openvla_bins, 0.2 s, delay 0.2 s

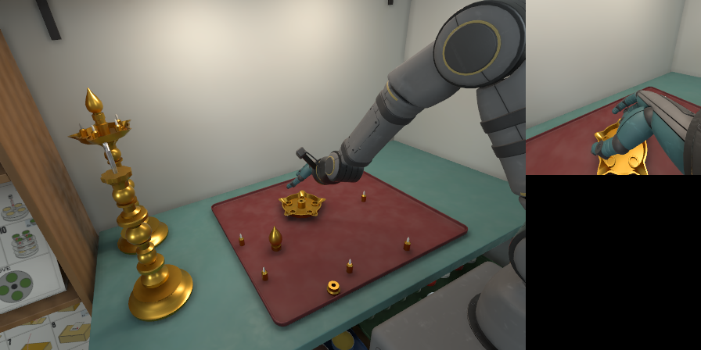R 90 12 796, -63 46 62, 43 -46 78, 40, tips 13 3 105, 12 75 105, 6 37 62. Base. Camera 1378, -10 -88 -47

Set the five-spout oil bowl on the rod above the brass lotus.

128 140 139 128 130 129 126 128 128 128 128 128 128 128 128 128 128 128 128
